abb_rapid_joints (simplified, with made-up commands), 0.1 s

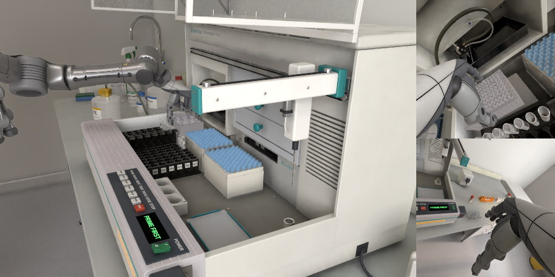R joints 107 31 -75 110 -107 92 -79, 481 79 320, 0 0 -100, 100 0 0, 104, tips 9 -10 133, 25 112 135, 7 113 135, -11 113 131. L joints -10 62 21 80 43 -61 30, 413 857 71, 0 0 -100, -68 -74 0, 51, tips 11 -6 134, 16 -100 136, 7 -47 73, -10 -43 65. Torso joints 796. Camera 898 -201 453, -33 87 -36, 94 35 -1
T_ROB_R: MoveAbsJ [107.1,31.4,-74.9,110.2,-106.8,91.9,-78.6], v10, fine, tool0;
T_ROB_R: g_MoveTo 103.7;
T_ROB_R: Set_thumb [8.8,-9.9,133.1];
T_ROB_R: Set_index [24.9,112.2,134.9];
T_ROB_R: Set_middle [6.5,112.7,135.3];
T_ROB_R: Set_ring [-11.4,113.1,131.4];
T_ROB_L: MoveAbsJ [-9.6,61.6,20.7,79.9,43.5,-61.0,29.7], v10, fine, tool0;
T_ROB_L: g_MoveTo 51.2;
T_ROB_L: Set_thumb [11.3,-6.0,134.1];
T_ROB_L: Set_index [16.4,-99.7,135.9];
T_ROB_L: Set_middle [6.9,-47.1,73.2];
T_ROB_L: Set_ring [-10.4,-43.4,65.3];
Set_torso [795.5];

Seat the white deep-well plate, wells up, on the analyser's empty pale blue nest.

T_ROB_R: MoveAbsJ [107.1,31.5,-74.8,110.3,-106.8,91.9,-78.5], v10, fine, tool0;
T_ROB_L: MoveAbsJ [-10.3,62.7,22.0,81.3,44.2,-62.5,30.1], v80, fine, tool0;
T_ROB_L: g_MoveTo 36.5;
T_ROB_L: Set_thumb [12.2,-29.7,132.3];
T_ROB_L: Set_index [17.2,-75.7,135.8];
T_ROB_L: Set_middle [6.9,-47.1,71.1];
T_ROB_L: Set_ring [-10.4,-44.4,62.3];
